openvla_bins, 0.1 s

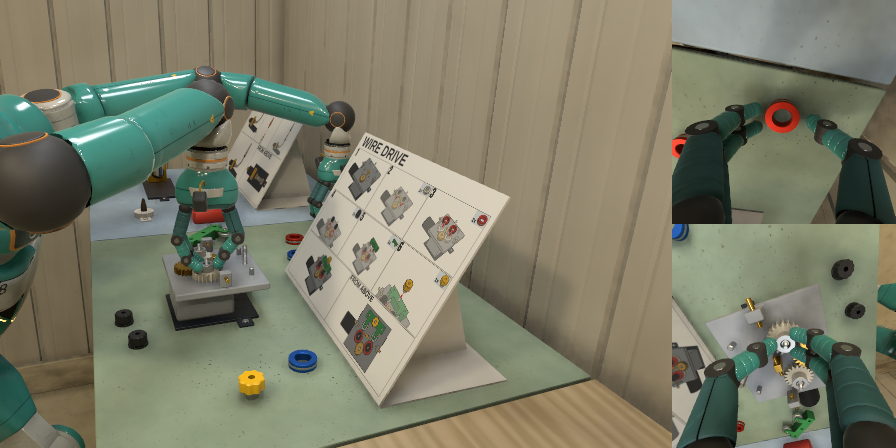R -197 55 857, -7 94 33, -99 -2 -15, 12, tips 0 -16 145, 12 14 147, -12 13 147. L -6 -16 1319, -5 94 34, 86 -13 49, 48, tips 0 33 146, 12 -32 147, -12 -32 147. Base. Camera 444, 4 -94 -33

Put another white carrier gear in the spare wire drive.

128 129 128 128 128 128 1 128 128 128 128 128 128 128 128 128 128 128 128 128 128 128 97 128 128 128 128 128 128 128 128 128 128 128 128
